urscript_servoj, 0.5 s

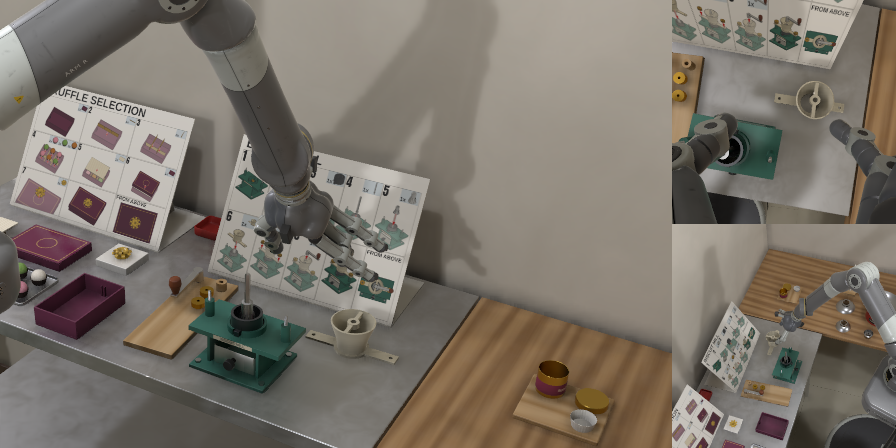R joints 27 51 18 101 33 8 12, 718 -73 229, 45 17 -88, 39 -92 2, 100, tips 0 -62 176, 30 124 157, 0 61 178, -30 123 158. Torso joints 990. Base. Camera -401 -1051 1084, 68 56 -47, 66 -75 6
servoj([0.4638, 0.8972, 0.3068, 1.7651, 0.5791, 0.1423, 0.2159])
rq_move(88)
set_thumb([0.000, -0.062, 0.176])
set_index([0.030, 0.124, 0.157])
set_middle([0.000, 0.061, 0.178])
set_ring([-0.030, 0.123, 0.158])
set_torso([0.990])
set_base([0.000, 0.000, 0.0000])

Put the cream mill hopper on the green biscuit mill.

servoj([0.4940, 1.1620, 0.3584, 1.5512, 0.6959, -0.0681, 0.3275])
rq_move(85)
set_thumb([0.000, -0.064, 0.176])
set_index([0.030, 0.125, 0.157])
set_ring([-0.030, 0.126, 0.156])
